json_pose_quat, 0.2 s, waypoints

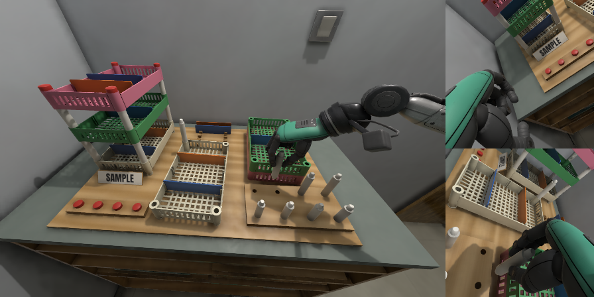R 412 -194 1015, 5 7 -100, 48 87 9, 8, tips 15 35 124, 26 59 125, 6 57 124, -9 40 60, -21 40 53. L 226 445 1112, 0 0 -100, -99 15 0, 19, tips 17 -23 107, 17 -71 107, 7 -44 74, -10 -40 66, -21 -39 60. Base. Camera 147 -9 1297, 76 -9 -64, -10 -99 1
{"right": {"position": [0.412, -0.194, 1.015], "rotation": [0.015, 0.248, 0.968, 0.040], "gripper": 0.008, "thumb": [0.015, 0.035, 0.124], "index": [0.026, 0.059, 0.125], "middle": [0.006, 0.057, 0.124], "ring": [-0.009, 0.040, 0.060], "little": [-0.021, 0.040, 0.053]}, "left": {"position": [0.226, 0.445, 1.112], "rotation": [0.000, -0.652, 0.758, 0.001], "gripper": 0.019, "thumb": [0.017, -0.023, 0.107], "index": [0.017, -0.071, 0.107], "middle": [0.007, -0.044, 0.074], "ring": [-0.010, -0.040, 0.066], "little": [-0.021, -0.039, 0.060]}, "base": [0.000, 0.000, 0.000]}

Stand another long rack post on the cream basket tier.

{"right": {"position": [0.443, -0.172, 1.054], "gripper": 0.000, "thumb": [0.018, 0.060, 0.113], "index": [0.021, 0.044, 0.119], "middle": [0.005, 0.046, 0.119], "ring": [-0.010, 0.041, 0.057], "little": [-0.021, 0.041, 0.052]}, "left": {"position": [0.227, 0.445, 1.112], "rotation": [0.000, -0.653, 0.758, 0.001], "index": [0.017, -0.071, 0.108], "middle": [0.006, -0.044, 0.074]}}
